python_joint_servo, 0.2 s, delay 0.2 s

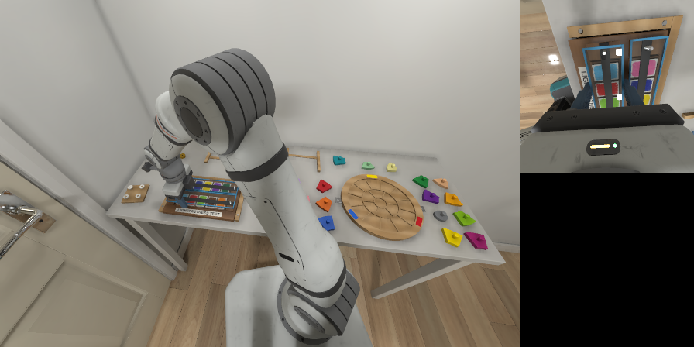R joints -43 27 109 -3 43 151, 432 337 861, 4 -1 -100, 96 -27 4, 55. Torso joints 416. Base. Camera -1 137 1444, 65 -10 -75, -15 -99 0
arm.servo_j([-0.750, 0.475, 1.904, -0.049, 0.747, 2.634])
arm.gripper.move(0.055)
torso.move(0.416)
base.move(0.000, 0.000, 0.000)

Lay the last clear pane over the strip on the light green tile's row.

arm.servo_j([-0.749, 0.500, 1.910, -0.048, 0.720, 2.632])
arm.gripper.move(0.046)
torso.move(0.415)
